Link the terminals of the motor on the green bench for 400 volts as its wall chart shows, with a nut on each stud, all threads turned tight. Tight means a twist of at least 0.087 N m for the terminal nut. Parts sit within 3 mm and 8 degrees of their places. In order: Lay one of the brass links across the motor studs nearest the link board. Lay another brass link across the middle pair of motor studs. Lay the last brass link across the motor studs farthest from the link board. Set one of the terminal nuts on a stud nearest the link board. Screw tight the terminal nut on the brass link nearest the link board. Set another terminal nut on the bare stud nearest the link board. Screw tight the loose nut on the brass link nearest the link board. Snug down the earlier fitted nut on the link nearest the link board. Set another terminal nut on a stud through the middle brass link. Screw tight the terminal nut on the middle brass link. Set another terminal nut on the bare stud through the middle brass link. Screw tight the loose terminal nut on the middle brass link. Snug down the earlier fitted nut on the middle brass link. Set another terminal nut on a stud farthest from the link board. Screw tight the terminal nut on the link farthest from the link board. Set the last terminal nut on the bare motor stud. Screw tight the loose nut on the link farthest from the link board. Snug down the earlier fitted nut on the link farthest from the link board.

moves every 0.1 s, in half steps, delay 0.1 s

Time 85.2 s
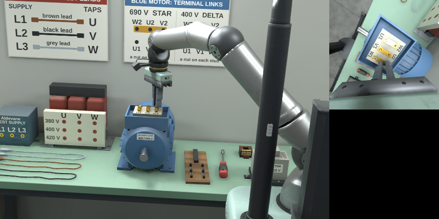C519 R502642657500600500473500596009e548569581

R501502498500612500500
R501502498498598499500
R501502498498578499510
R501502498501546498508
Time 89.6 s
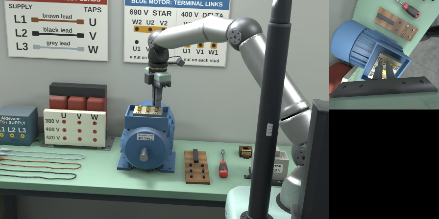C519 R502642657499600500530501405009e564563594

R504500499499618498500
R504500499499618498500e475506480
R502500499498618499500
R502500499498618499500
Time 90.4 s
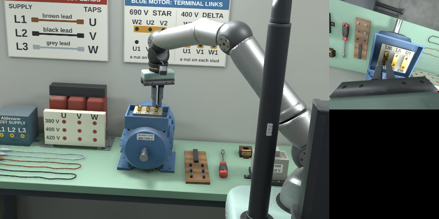C519 R502642658500600501400500503009e555565586

R503500497498618499500
R503500497500620500500
R501502496500618500500
R501502498498618499500e474516482
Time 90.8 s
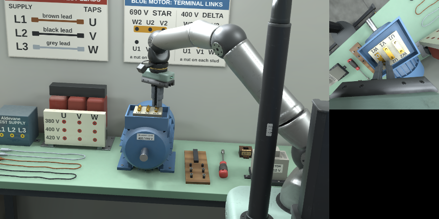C519 R502642657500600500441499580009e551567582

R501502498498618499500
R501502498500618500500
R501502498500616500500
R501500498498600499500
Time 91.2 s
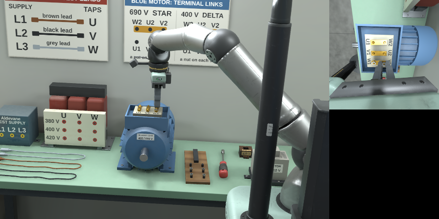C519 R502642657500600500524500597009e546570579

R501500498498578499510e479518487
R500500500501546498508
hold
hold
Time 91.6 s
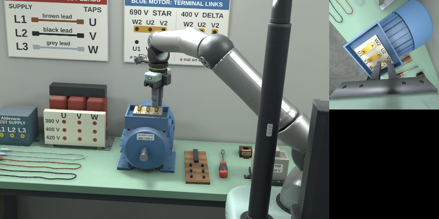C519 R502642657500600500550500586017e543573577

hold
hold
R500500500500450500500
R500500500500400500500
R502498501500386500500
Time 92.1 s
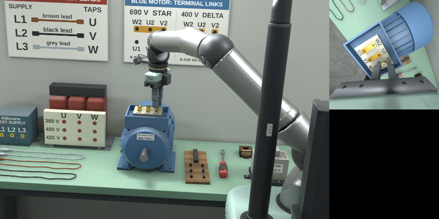C519 R502642657500600500526500597017e545571579

R500500500500384500500
R500500500500384500500
R500500500498384499500
R500500500498384499500e519490514
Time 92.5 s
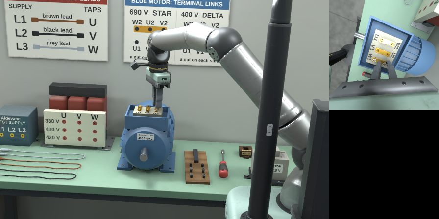C519 R502642657500600500441500581017e551567583

R500500500500382500500
R501500498500382500500
R500500500500384500500
R500500500500384500500
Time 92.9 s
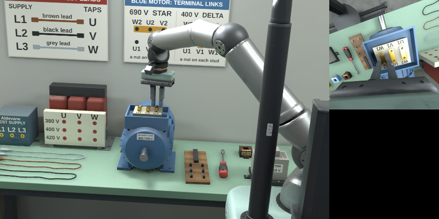C519 R502642657500600500400500492017e555565586

R500500500500384500500e516496515
R500498500500384500500
R500498500500384500500
R500500500500384500500
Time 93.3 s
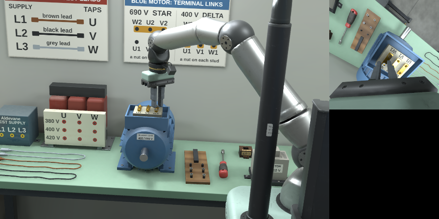C519 R502642657500600500444500417017e560563590

R500502500500384500500
R500500500500384500500
R500500500500384500500e513500514
R500500500500384500500
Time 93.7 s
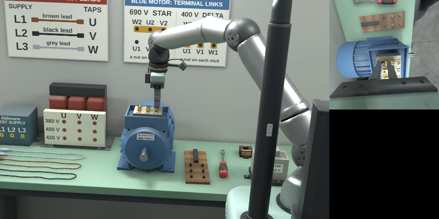C519 R502642657500600500519500402017e564563594

R500500500500382500500
R501500502500384500500
R500500500500388500500
R500500500500402500500
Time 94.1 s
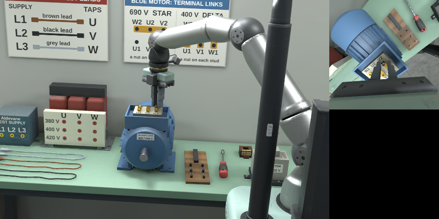C519 R502642657500600500588500453017e568563598

R500500500500422500483
R500502500500454500500
hold
hold
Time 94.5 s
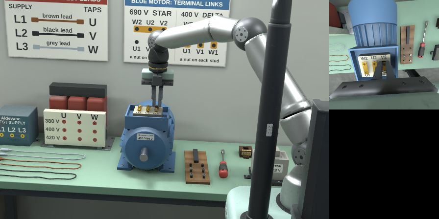C519 R502642657500600500600500500009e569564600

R502502499500510500500
R502502499500550500500e487498486
R502502499500594500500
R502502499499616498500
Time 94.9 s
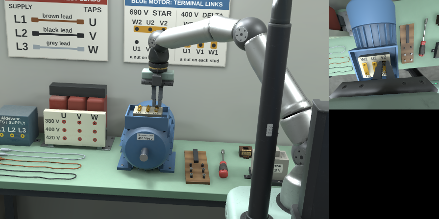C519 R502642657499600500597501475009e567563597

R502502499499620498500
R502502499500618500500
R502502499500618500500
R502502499498620499500e477502481
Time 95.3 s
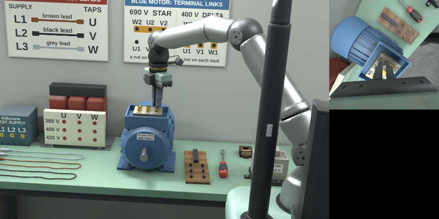C519 R502642657499600500541501409009e564563594

R502502499498620499500
R502502499499620498500
R502502499499618498500
R502502499500618500500
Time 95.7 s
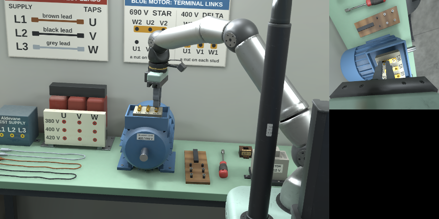C519 R502642657500600500444500417009e559564590

R502502499500620500500
R502502499498620499500e475508480
R502502499498620499500
R502502499498620499500
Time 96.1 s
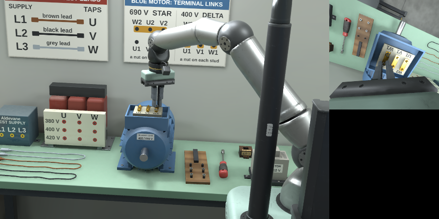C519 R502642657500600500402500481009e555565586

R502502499500618500500
R502502499501618498500
R502502499498618499500
R502502499500620500500e475516480
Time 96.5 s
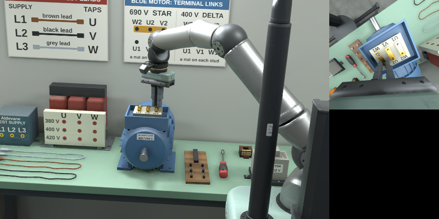C519 R502642657500600500424500565009e551567583

R502502499500620500500
R502502499501618498500
R502502499498616499500
R502502499498602499500
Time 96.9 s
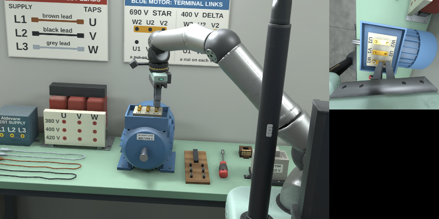C519 R502642657499600500514500599009e546570579

R502502499501580498510e477516487
R502502499501548498508
R498500499
hold
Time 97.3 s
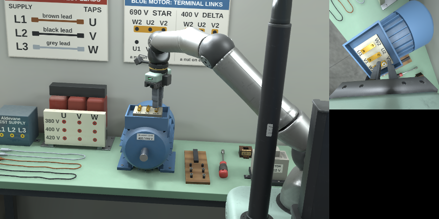C519 R502642657500600500550500587017e543572577

hold
hold
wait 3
R500500500500452500500
R500498500500402500500
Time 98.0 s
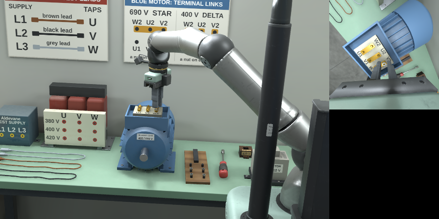C519 R502642657500600500536500593017e544572578

R502498501500384500500
R500500500500382500500
R500500500500384500500e519488514
R500498500500384500500
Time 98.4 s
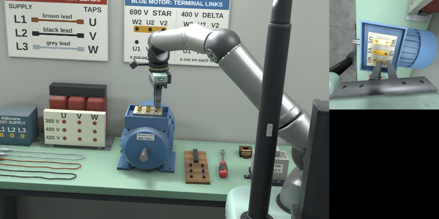C519 R502642657500600500450500587017e549568581

R500500500500384500500
R500500500500384500500
R501500498498384499500
R500500500500384500500
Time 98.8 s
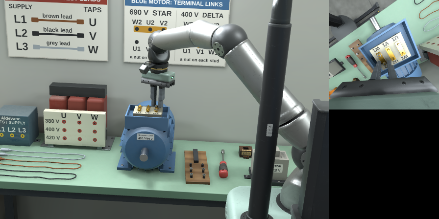C519 R502642657500600500403500526017e554565585

R499500502500382500500e515494513
R500500500500382500500
R498500499500384500500
R500500500500384500500
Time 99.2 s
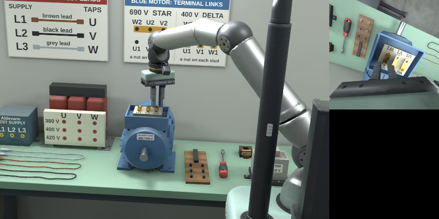C519 R502642657500600500427500432017e558564589

R500500500500384500500
R501500498500384500500
R500500500500384500500e515498513
R500500500500384500500
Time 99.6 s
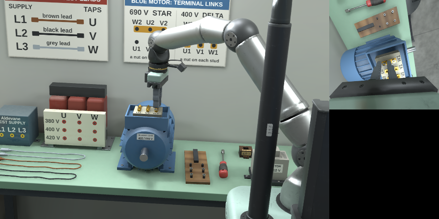C519 R502642657500600500497500400017e562563593

R500500500500384500500
R502500501500384500500
R500502500500384500500
R500502500500386500500
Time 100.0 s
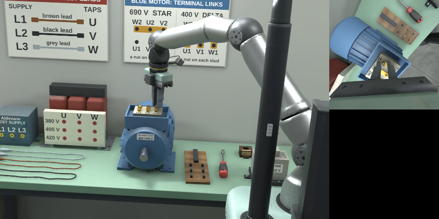C519 R502642657500600500576500435017e567563597

R500500500500402500500
R500500500500422500483e507500506
R500500500500456500500
R498500499500486500500
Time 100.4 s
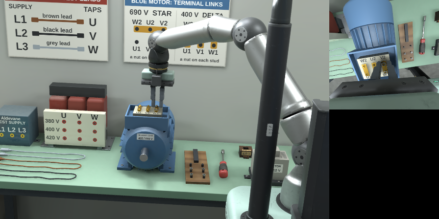C519 R502642657500600500600500499009e568563599

hold
R502500501500508500500
R502500499500550500500
R502500499500596500500
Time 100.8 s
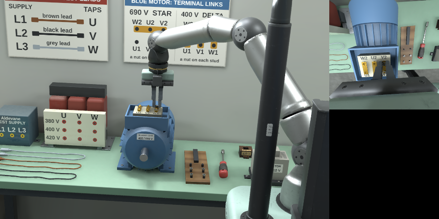C519 R502642657500600500600500493009e568563598

R502500499500614500500
R502500499500618500500
R502500499498618499500
R502500499498618499500
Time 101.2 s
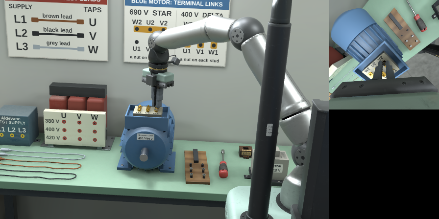C519 R502642657499600500551500414009e565563595

R502500499499620498500e475504478
R502500499501618498500
R502500499501618498500
R502500499498618499500
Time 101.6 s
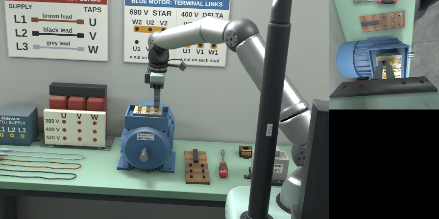C519 R502642657500600501475500403009e560564591

R502500499498618499500
R502500499500620500500
R502500499500620500500e475508478
R502502499498618499500
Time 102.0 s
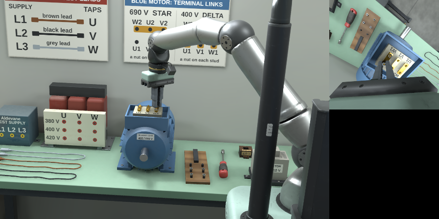C519 R502642657499600500404499471009e556565587

R502502499498618499500
R502502499500618500500
R502502499501618498500
R502502499498618499500
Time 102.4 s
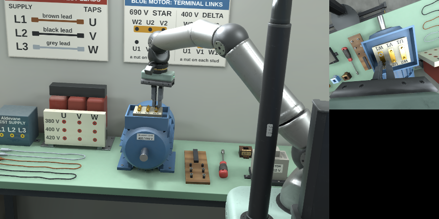C519 R502642657500600500417500556009e552567583

R501502498500618500500e475514480
R501502498501618498500
R501502498501618498500
R502502499500616500500
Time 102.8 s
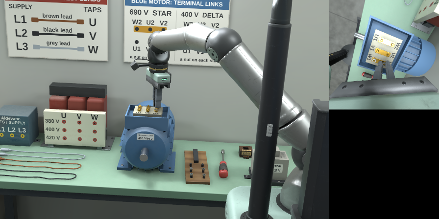C519 R502642657500600500481500598009e547570580

R501502498500602500500
R501500498500580500510e479516487
R501500498500546500508
R500500500500516500500
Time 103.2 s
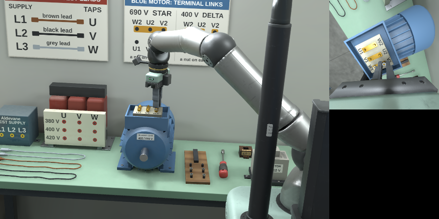C519 R502642657500600500549500587017e543572577

hold
hold
hold
R500500500500450500500
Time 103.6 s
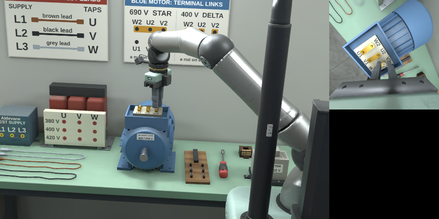C519 R502642657500600500550500586017e543572577

R500498500500400500500
R502498501500384500500
R500498500500384500500
R500500500500384500500
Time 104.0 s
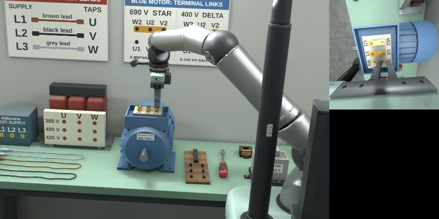C519 R502642657500600500470500596017e548569581

R500500500500384500500e517488511
R500500500500384500500
R500500500500384500500
R500500500500384500500
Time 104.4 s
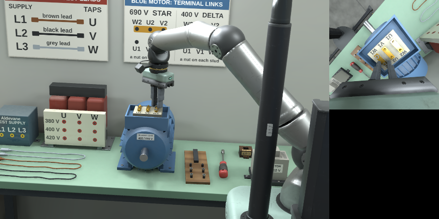C519 R502642657500600500407500537017e553566584

R498500499500384500500
R500498500500384500500
R502500501500384500500e517494513
R500500500500384500500
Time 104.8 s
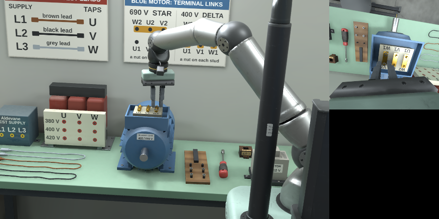C519 R502642657500600500408500460017e557564588

R500500500500384500500
R500500500500384500500
R501500498500382500500
R500500500500384500500
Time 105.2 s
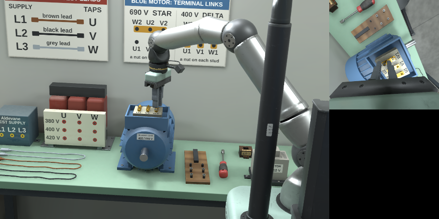C519 R502642657500600500475500403017e562563592

R500500500500384500500e513500512
R500500500500384500500
R498502499500384500500
R501502502500384500500
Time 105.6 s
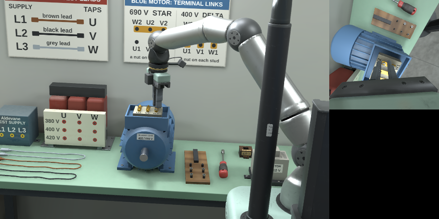C519 R502642657500600500560500420017e565563596

R500502500500386500500
R501500498500400500500
R500500500500422500483
R500502500500456500500
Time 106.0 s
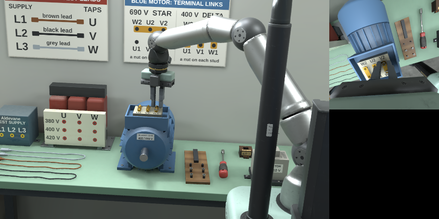C519 R502642657500600500599500487016e569564599

R502502501500486500500
hold
R502502501500510500500
R502502501500550500500e487496486
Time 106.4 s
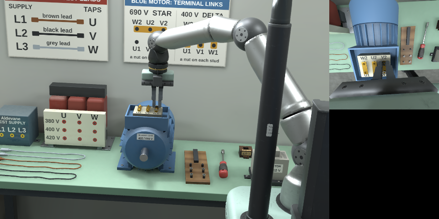C519 R502642657500600500600500497009e569564600

R502502501500594500500
R502502499501614498500
R502502499501618498500
R502500499498618499500
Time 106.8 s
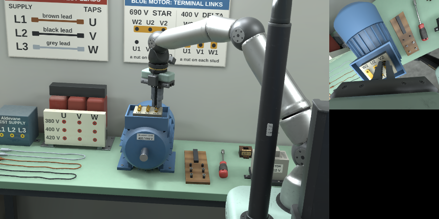C519 R502642657500600500576500435009e565563595

R502500499498618499500
R502500499500620500500
R502500499501620498500e477504479
R502500499499618498500
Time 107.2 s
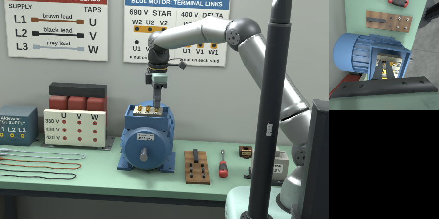C519 R502642657499600501485500401009e561563592

R502500499498618499500
R502500499500618500500
R502500499500618500500e477506479
R502500499498618499500
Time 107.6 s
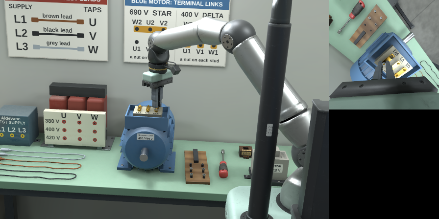C519 R502642657499600500414500450009e557564588

R502500499498618499500
R502500499500618500500
R502500499501618498500
R502500499498618499500e475512480
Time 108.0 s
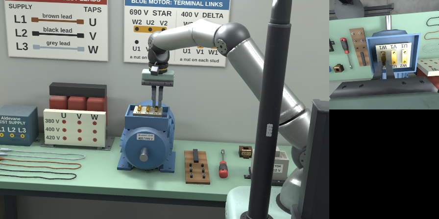C519 R502642657500600500403499526009e553566584

R502500499500620500500
R501500498501620498500
R501500498500618500500
R501500498500618500500
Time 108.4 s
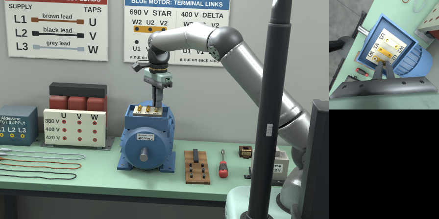C519 R502642657500600500460500592009e548569581

R501500498500614500500
R501500498500600500500e477516485
R501500498500580500510
R501500498498544499508
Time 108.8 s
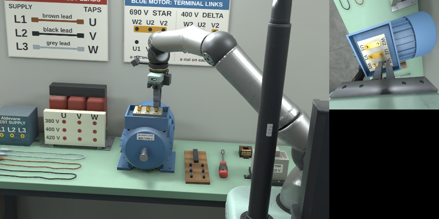C519 R502642657500600500539500592009e544572577

hold
R499500502501502498500
hold
hold
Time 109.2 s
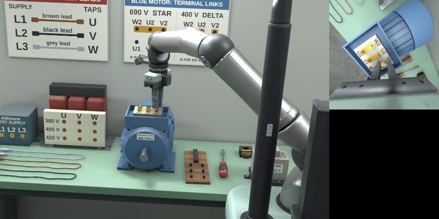C519 R502642657501600500551500586017e543573578

hold
R500498500
R500496500500492500500
R502498501499450502500
R502500501499406502500
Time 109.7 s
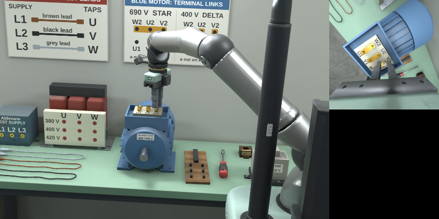C519 R502642657500600500535500594017e544571578

R500500500500388500500
R498498499500384500500e517488511
R500498500500382500500
R500500500500382500500
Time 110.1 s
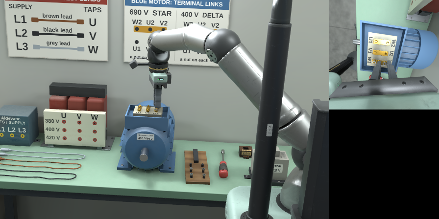C519 R502642657500600500450500586017e549568581

R500500500500384500500
R500500500500384500500
R500500500500384500500
R500500500500384500500e517492513
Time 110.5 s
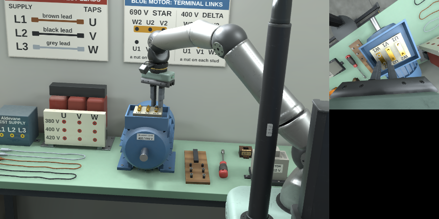C519 R502642657500600500401500515017e554565585

R500500500500384500500
R500500500500384500500
R500500500500384500500
R500500500500384500500
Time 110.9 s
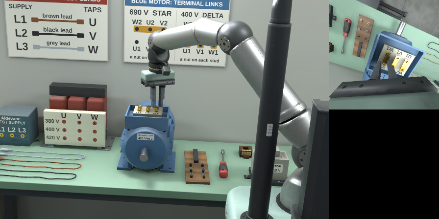C519 R502642657500600500420500440017e559564589

R500500500500384500500
R500500500500384500500e513498514
R500500500500384500500
R498500499500382500500
